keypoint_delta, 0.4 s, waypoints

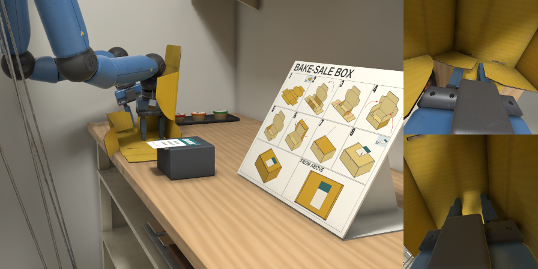R -158 319 1562, -5 98 18, 96 0 28, 45. L -216 299 1706, 29 96 0, -92 28 -26, 34. Base. Camera 1196, 0 20 98, 100 1 0

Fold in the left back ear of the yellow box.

R498517499495500500504500503 L520520477525490461515488458 B500500500
